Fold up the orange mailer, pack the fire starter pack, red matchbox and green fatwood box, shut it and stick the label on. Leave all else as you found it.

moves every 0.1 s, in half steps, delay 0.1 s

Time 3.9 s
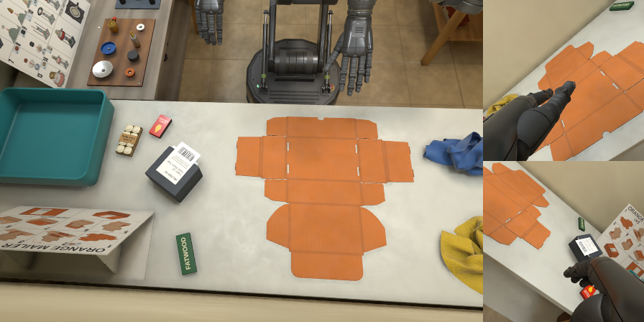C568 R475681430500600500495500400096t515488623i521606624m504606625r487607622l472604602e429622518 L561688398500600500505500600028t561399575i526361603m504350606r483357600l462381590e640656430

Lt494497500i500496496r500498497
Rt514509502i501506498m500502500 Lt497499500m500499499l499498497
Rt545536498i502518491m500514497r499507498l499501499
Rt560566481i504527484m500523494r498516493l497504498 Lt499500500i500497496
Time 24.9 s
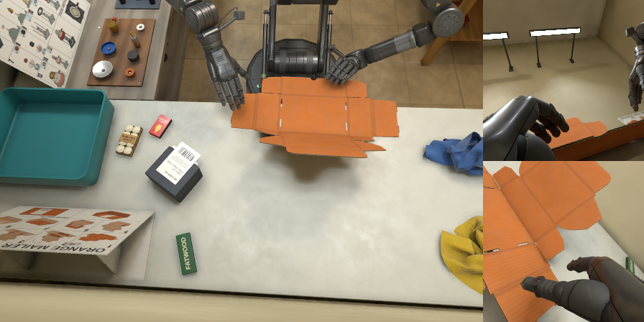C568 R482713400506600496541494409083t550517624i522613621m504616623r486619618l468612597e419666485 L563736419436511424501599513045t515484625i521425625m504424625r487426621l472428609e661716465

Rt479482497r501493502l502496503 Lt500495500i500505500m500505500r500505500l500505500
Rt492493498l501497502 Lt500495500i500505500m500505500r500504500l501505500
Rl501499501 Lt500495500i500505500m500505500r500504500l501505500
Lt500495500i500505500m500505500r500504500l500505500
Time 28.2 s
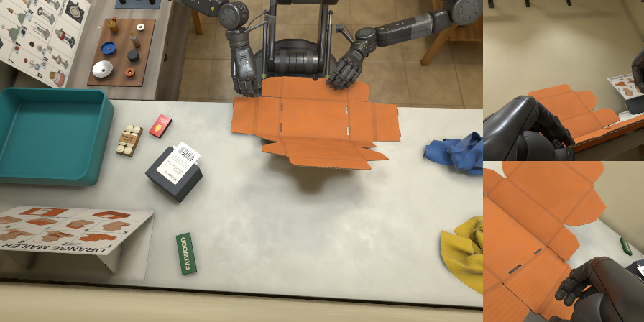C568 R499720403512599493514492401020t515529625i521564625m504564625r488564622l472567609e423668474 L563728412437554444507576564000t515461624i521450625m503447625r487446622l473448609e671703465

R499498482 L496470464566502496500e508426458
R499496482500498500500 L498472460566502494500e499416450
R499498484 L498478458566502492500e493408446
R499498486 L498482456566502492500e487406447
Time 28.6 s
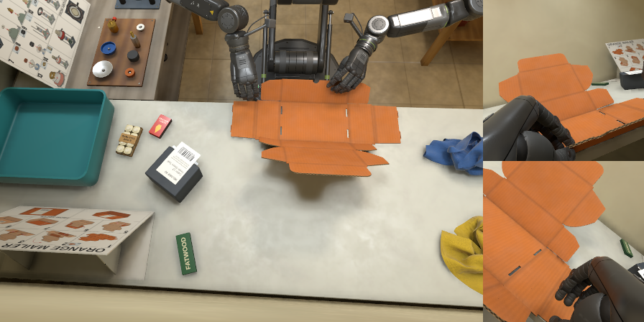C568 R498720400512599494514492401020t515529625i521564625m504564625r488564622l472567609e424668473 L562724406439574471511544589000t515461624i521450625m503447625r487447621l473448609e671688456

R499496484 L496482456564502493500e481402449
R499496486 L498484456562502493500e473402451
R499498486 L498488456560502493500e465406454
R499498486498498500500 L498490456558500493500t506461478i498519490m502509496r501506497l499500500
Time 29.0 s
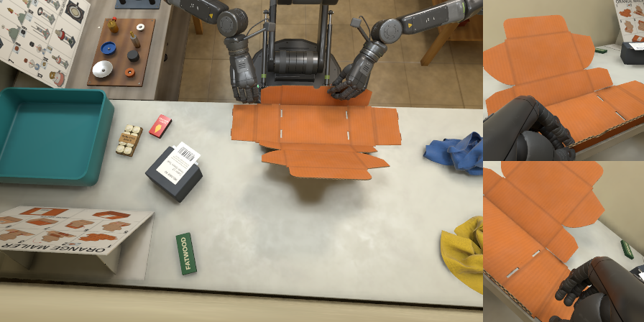C568 R498720397512599494515492401020t515529625i521564625m504564625r488564622l472567609e425668471 L562722398443582503514507599000t515461624i521450625m503448624r487448621l473449608e666671447

R499498486 L498492454558500493500e454442458
R499498486 L496494456558500493500e450474459
R499498490 L496496468544502496500
hold
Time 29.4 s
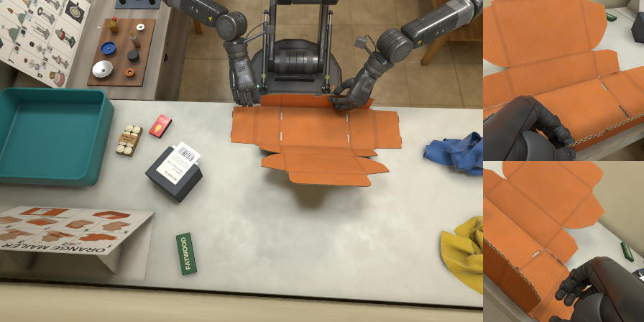C568 R498720394512599493515491402020t515529625i521564625m504564625r488564622l472567609e426668470 L561720391446579531514473595000t516461624i521449625m505448625r488448621l472449608e658663440

hold
L500498506502500500500
hold
hold
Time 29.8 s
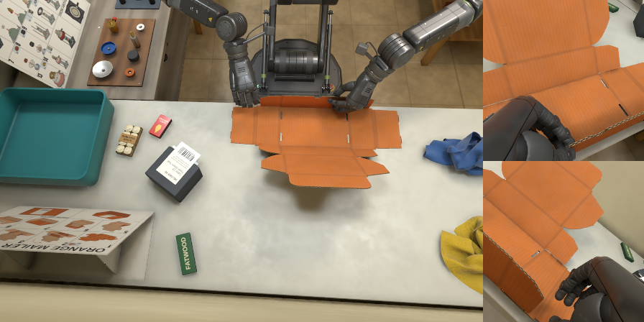C568 R498720394512599493515491402020t515529625i521564625m504564625r488564622l472567609e425668470 L561720391446578533514470594000t516461624i521449625m505448625r488448621l472449608e658663439

hold
R545510510494512500500 L500504506498500498500
R583520516486520499500e539516440 L500506508494500500500
R581518516486518499500e539518442 L500508508492500500500
R538506506 L502506508492500500500
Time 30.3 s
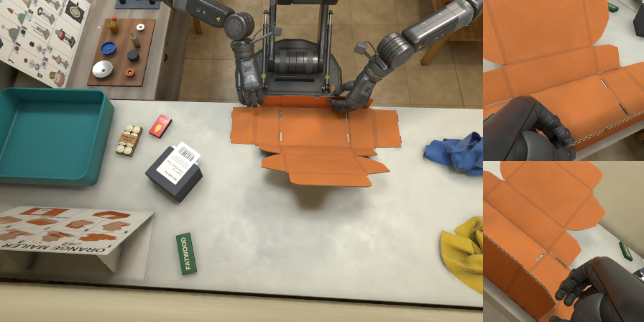C568 R507722395511599487508486401020t515529625i521564625m504564625r488564622l472567609e430671462 L561721391446579531514473595000t516461624i521449625m505448625r488448621l472449608e658664440

R497496490498504496500
R481494475502502492500
R487498451 L500504502
R504502434
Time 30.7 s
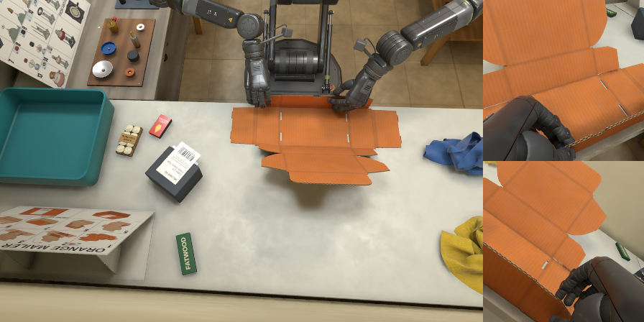C568 R507722392514598485504485401020t515529625i521564625m504564625r488564622l472567609e431671462 L561721392447580528514476596000t516461624i521449625m505448625r488448621l472449608e659664440

R532504426504500500500
R550506429512500501500
R569506446520500501500e576488424
R580508464526500501500e584484425
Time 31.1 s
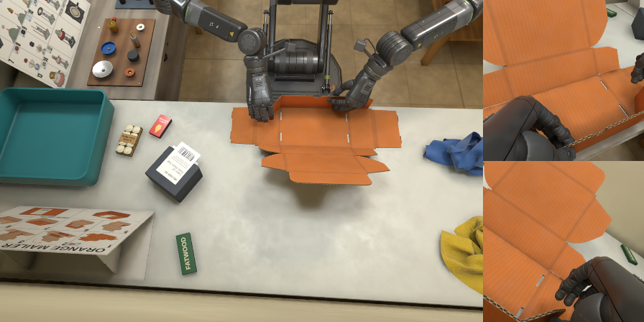C568 R513724379514599491504490401021t515528625i521564625m504564625r488564622l472567609e441671450 L561721391446580528514476596000t516461624i521449625m505448625r488448621l472449608e659664440

R581506488532500500500t501502499
R577506508538500502500
R561504525538500502500
R550502533532500502500 L500504504
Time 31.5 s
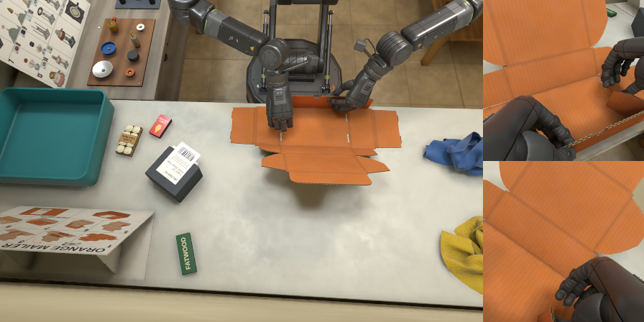C568 R528725378513598513504513401019t514530624i521564625m504564625r488564622l472567609e456669439 L561721391446580528514476596000t516461624i521449625m505448625r488448621l472449608e659664440

R534502532524500501500
R522500529514500501500
R509500518508500500500t501499500
R498498506500502498500t501498501
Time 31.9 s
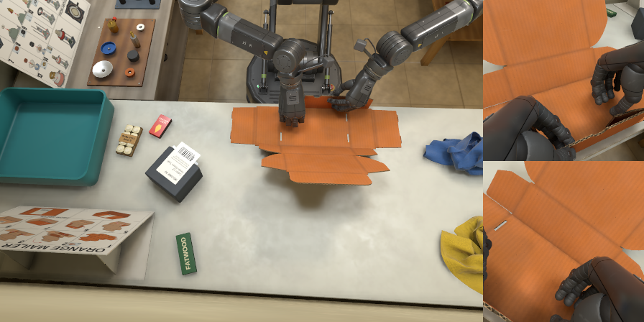C568 R534726384513595527504527404018t515531624i521564625m504564625r488564622l472567609e460669437 L561721392446580528514476596000t516461624i521449625m505448625r488448621l472449608e659664440

R479492481485502491500
R454484462469504486500t501497501
R420484462459502486500e421508550
R396490474461502488500e407510567
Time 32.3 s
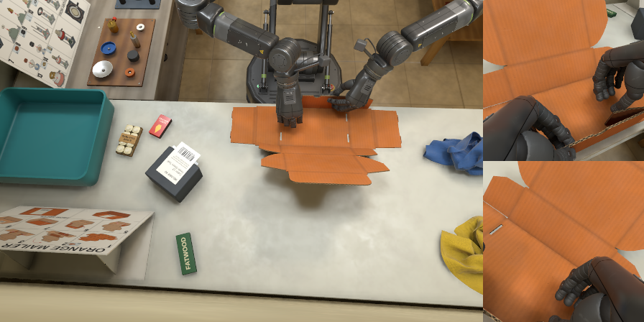C568 R529724379519597516504516401020t516529624i521564625m504564625r488564622l472567609e451670442 L561721392446580528514476596000t516461624i521449625m505448625r488448621l472449608e659664440

R369502481475502473500e393522590
R354510474489500452500t499500500e401534597
R365512439499500448500t499501500
R392506400500502458500 Lt507461478m500508496l501501500
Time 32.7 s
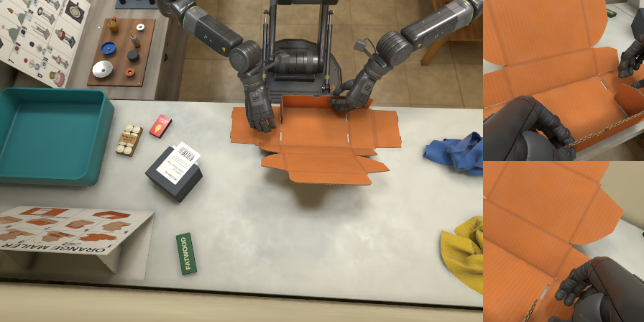C568 R506725374539592503505501400021t515529625i521564625m504564625r488564622l472567609e434675458 L561721392446580528514476596000t516461624i521449625m505448625r488448621l472449608e659664440

R430506384500502468500
R473510397499500478500
R512512429499500486500
R547512473
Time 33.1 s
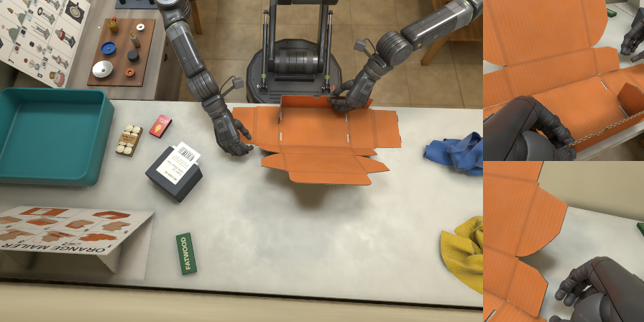C568 R494727354556583502504500400020t515530625i521564625m504564625r488564622l472567609e443682450 L561721391446580528514476596000t516461624i521449625m505448625r488448621l473450609e659664440

R557504517
R547478554
R536454570500502504500e458456530
R546446574499502512500
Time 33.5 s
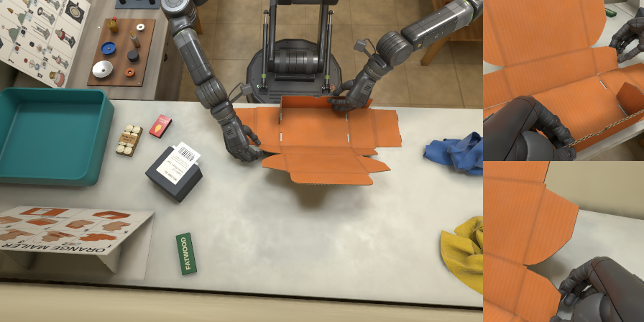C568 R503726357557582502504500400020t515530624i521564625m504564625r488564622l472567609e440679453 L561721392446580528514476596000t516461624i521449625m505448625r488448621l473450609e659664440

R565460563499504522500
R584474540493506526500
R591490513486512529500
R592506491476518531500
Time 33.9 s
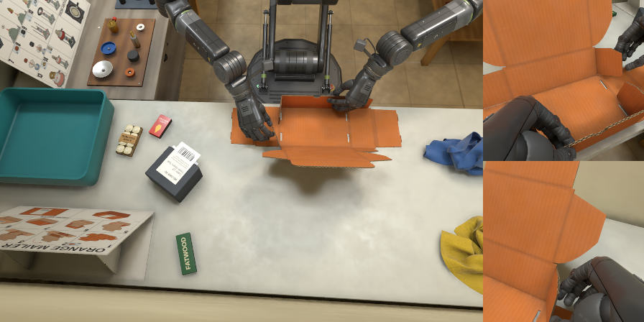C568 R515719367546589498500497400020t515530624i521565625m504564625r488564622l472567609e441671450 L561721392446580528514476596000t516461624i521449625m505448625r488448621l473450609e659664440

R585518475470524536500
R572528466466526536500
R554532465468526534500e589526447
R534532470475522525500e574524462
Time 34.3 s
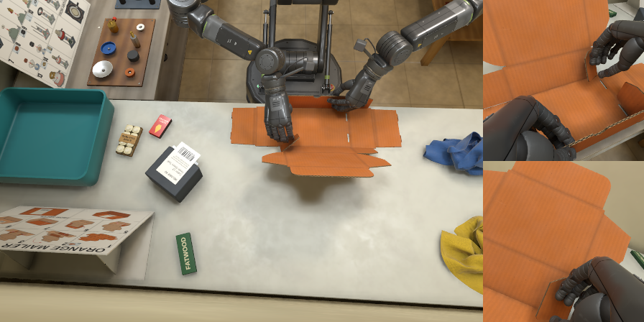C568 R529723361523594475489477403020t515530624i521564625m504564625r488564622l472567609e456675440 L561721392446580528514476596000t516461624i521449625m505448625r488448621l473450609e659664440

R521524477483516515500e553520475
Ri500501501
R498494498496504502500
R486462505
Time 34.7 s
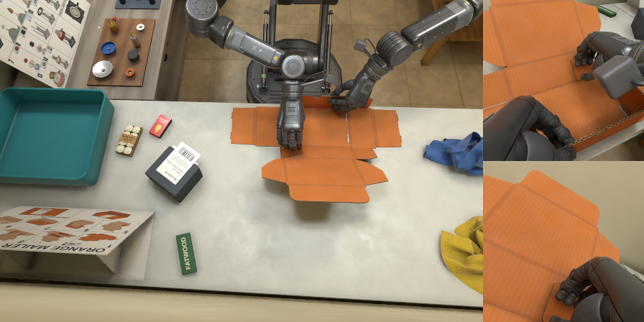C568 R532727357511593464483466408020t515530624i521564625m504564625r488564622l472567609e463677436 L561721392446580528514476596000t516461624i521449625m505448625r488448621l473450609e659664440

R469430526504490500500
R444406573518466495500e397432558
R430400616530444490500e361420594
R473422626536452468500e390444584
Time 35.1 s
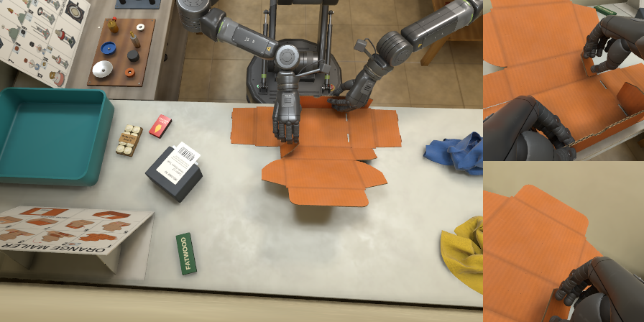C568 R527717362514594468489470405020t515530625i521564626m504564625r488564622l472567609e454671440 L561721392446579528515476596000t517461624i521449625m505448625r488448621l473450608e659664440

R536460608541474450500
R573500598539492448500
R571522598532498460500 Lt506461478m500507497
R544522576519500477500
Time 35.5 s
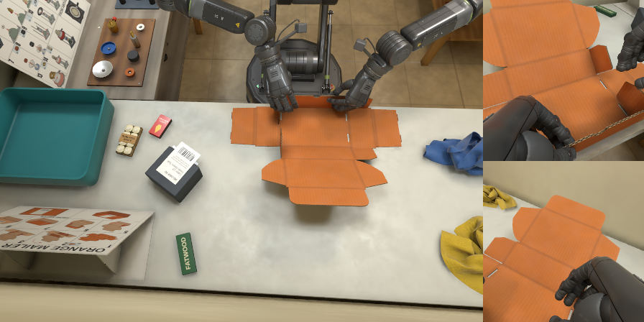C568 R532708387545589498505495400020t515530625i521564626m504564625r488564622l472567609e439667452 L561721392446580528514476596000t517461624i521449625m505448625r488448621l473450608e659664440

R518510537
hold
hold
hold
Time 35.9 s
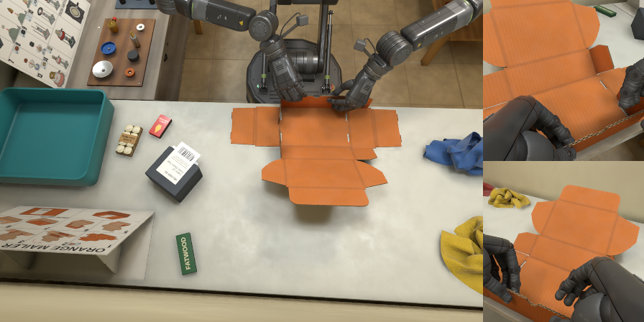C568 R536710394551586503505500400020t515530625i521564626m504564625r488564622l472567609e439669453 L561721392446580528514476596000t516461624i522449625m505448625r488448621l473450608e659664440

hold
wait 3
R504518500500498500500t500505500i500493500m500496501r500495500l500494500
R510536497500496500500e508514494
R514546499t500505500i500492499m500496500r500495500l500494500e510520491
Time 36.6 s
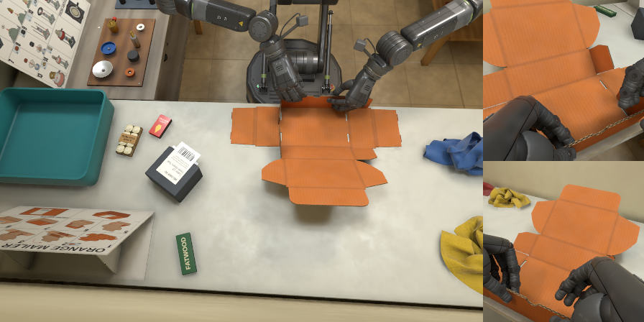C568 R536712394551586503506500400016t515532625i521561626m504563625r488562622l472564610e439670452 L561721392446580528514476596000t516461624i522449625m505448625r488448621l473450608e659664440

R514536499t500505500i500492499m500494500r500495500l500494500e510518491
R510528501t500505500i500493500m500494500r500495500l500494500e508516494
R506518502t500505500i500499500r500495500l501494500
Rt500505500i500500499m500494500r500495500l501496500
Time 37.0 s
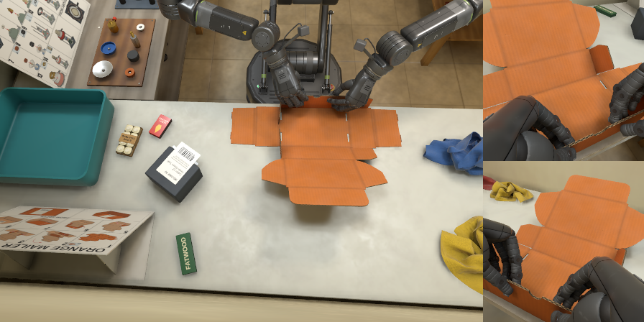C568 R538719393551586504507500400003t515538625i521555627m504556626r488556622l472556610e441673451 L561721392446580528514476596000t516461624i521449625m505448625r488448621l473450608e659664440

Rt500503499i500497498m500499499r500495500l500496500
R502500502t502515494i499486495m500496498r500493500l500495500
Rt504529485i498479491m500493495
Rt505538478i497475488m500490495r501494497
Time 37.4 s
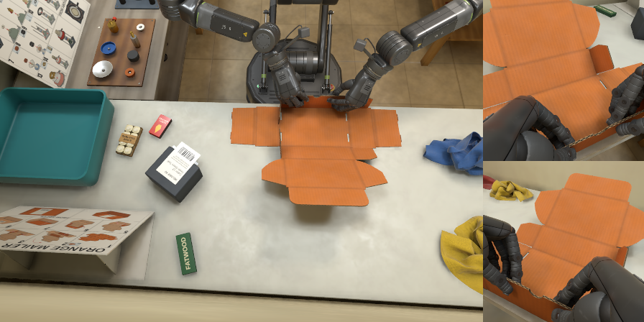C568 R538720393551586504507500400000t515539624i521553626m504553625r487550622l472551610e441673451 L561721392446580528514476596000t516461624i521449625m505448625r488448621l473450608e659664440

Rt505538478i497476488m500492496r502493497
Ri496474487r502493496
L502502502t502479491i498511495m500504498r501503499
L502498502t501500500i500501500m500501500r500501500
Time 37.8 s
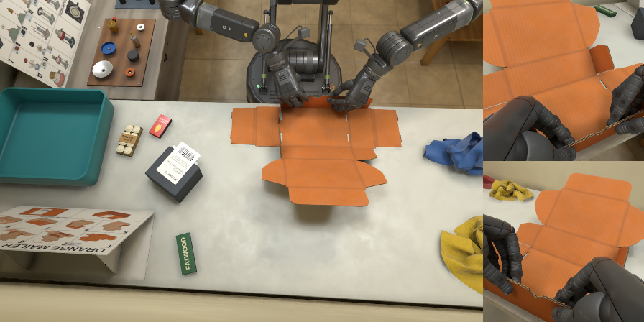C568 R538720393551586504507500400000t516541624i522553626m503552624r488550622l472549610e441673451 L561721392446580528514476596000t516461624i521449625m505448625r488448621l473450608e659664440

L502496502t500501500i500499500m500499500r500499500l500499500
Lt500501500i501498500m500498500r500498500l500498500
Lt500500499i500497500m500497500r500497500l500497500
Lt500501500i500497500m500497500r500497500l500496500
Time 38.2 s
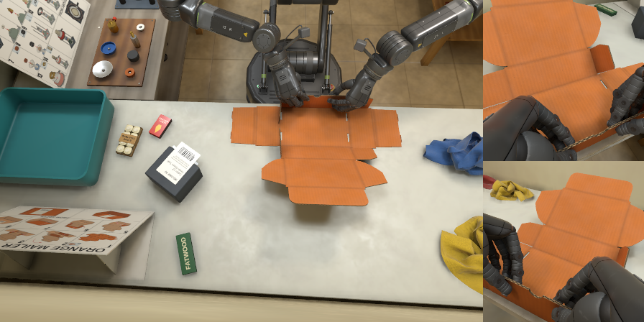C568 R539720393551586504507500400000t516540624i522552626m503552624r488549622l472549610e441674451 L561721392447580528514475596003t516464625i521447625m505446625r488446621l473448608e659664440

R500500502498500500500 L516496503490500493500t500508500i500489500m500491500r500491500l499490500
R500502504496500498500 L546498506473500475500t499508500m500491500r500491500
R500502508494500498500 L575498510460502462500t499505500r500492500l499489501
R500504508492500500500 L585500511454502456500m499497500
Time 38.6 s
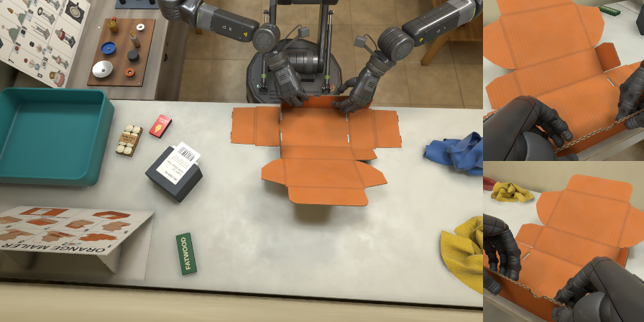C568 R539720394552586502507498400000t516540624i522552626m503551624r488549622l472549610e440674452 L569722392458589517512487598019t515471625i521437625m505437625r488437621l472438609e662661443

R500506506 L587502511454502456500e534488534
R500506504 L587504509453502454500
L568502506462502464500
L538500504477500479500
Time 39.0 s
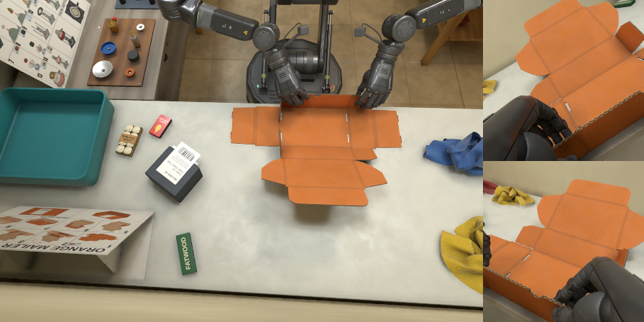C568 R539720394551586499507494400000t516540624i522552626m503551624r488549622l472549610e440676452 L586722393484598489514513598020t515471625i521436625m504436625r488435621l472433609e669660450

hold
L500498500500500498500
hold
Rt503537478m501494497 L500498502
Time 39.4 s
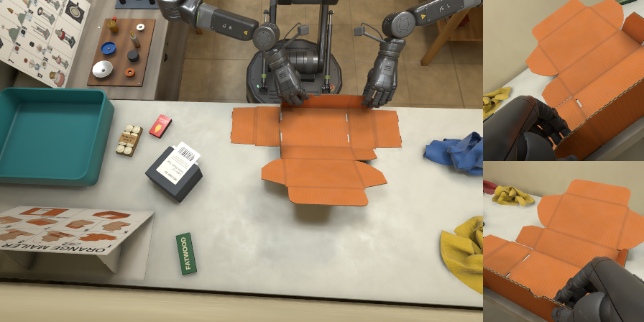C568 R539720394551586499507495400000t516540624i522552626m503551624r488549622l472549610e440675452 L587723392487598486514516598020t515471625i521436625m504436625r488435621l472433609e670661451

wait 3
L498498502
hold
hold
R500508502 L500498500
R500512502 L502498496500502500500
R500514502 L511496485500502504500
R500514500 L516494471500500508500
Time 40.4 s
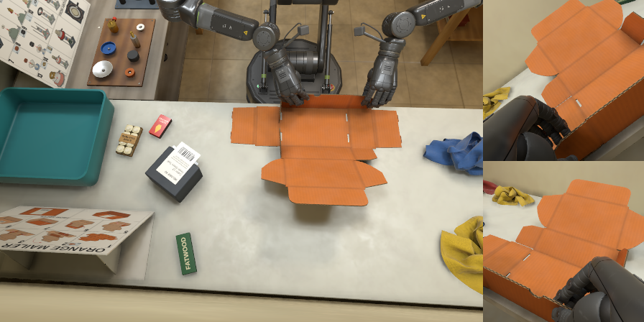C568 R539720394552586499507494400000t516540624i522552626m504551624r488549622l472549610e440676452 L587723392487598486515516598020t515471625i521436625m504436625r488435621l472433609e670661451

L507496450
L488502433e472494469
Rt503537479m501495498r501493496 L462506428506498500500
L442506433512498497500
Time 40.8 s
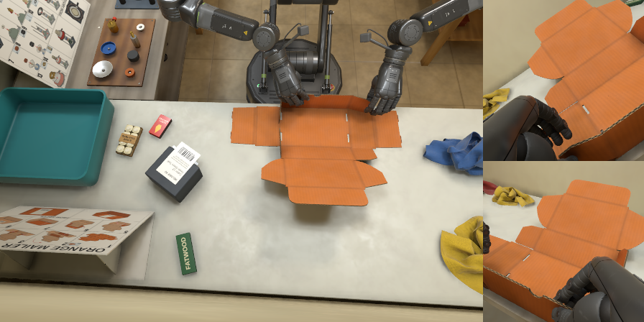C568 R539720394552586499507494400000t516540624i522552626m504551624r488549622l472549610e440676452 L587723382484598487514516598021t515472625i521436625m504436625r488435621l472433609e666660447

L425506452520500497500t500498499
R500514504 L416508472526500497500
L418508496534500496500t501497499e411482445
L427506514538500494500e420482456
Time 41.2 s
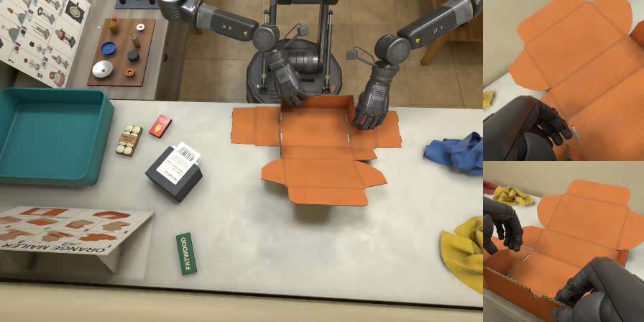C568 R539721394552586499507494400000t516540624i522552626m504551624r488549621l472549610e440676452 L574725374486599501514501599020t514471624i521436625m504436625r488435621l472433609e650658434

L441502529536500494500e436484469
L454504537532500496500
L470502536524500497500
R500514502 L482502531516500497500
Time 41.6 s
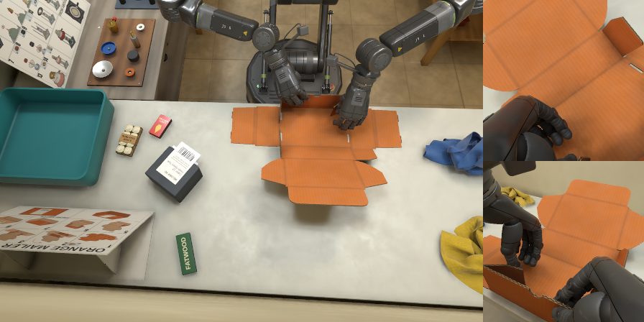C568 R539721394552585499507494400000t516540624i522552626m504552624r488549621l472549610e440676452 L563726380489597523513478597018t514469624i521436625m504436625r488435621l472433609e640656430

L493500520t502501500
Rt502537479i496474487m500496499 L500498506500500502500t502502501
L521492479487498511500
L544486458473496517500
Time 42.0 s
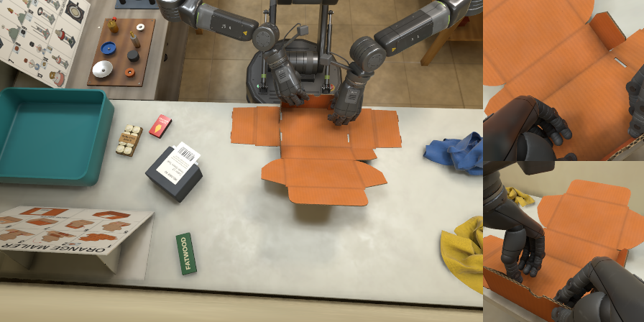C568 R539721394552585499507494400000t516540624i522552626m504552624r488549621l472549610e440676452 L562726383489596527513474596018t516469624i521436625m504436625r488435621l472433609e641656430

L576484454463498518500
L600488463463498516500t499501500e595512555
L624502467478498529500e610526574
L638510461494498546500t499500500
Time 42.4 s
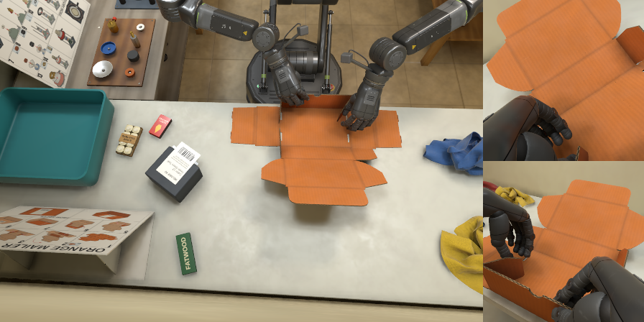C568 R539720394552585499507494400000t516540624i522552626m504552625r488549621l472549610e440676452 L576724374478597506514497599020t516471625i521436625m504436625r488435621l472433609e658659440

L624514427503500550500e567572554
L596508391502498542500e513588511
L563508372504500532500
L524508391503500522500
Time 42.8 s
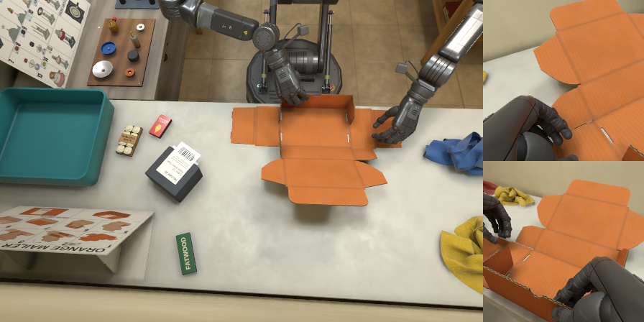C568 R539720394552586499507494400000t516540624i522552626m504552625r488549621l472549610e440676452 L596725359450587506513500599020t515471625i521436625m504436625r488435621l472433609e664674445

L488510421501500514500
L454520470
L443520515500500502500
L453488553
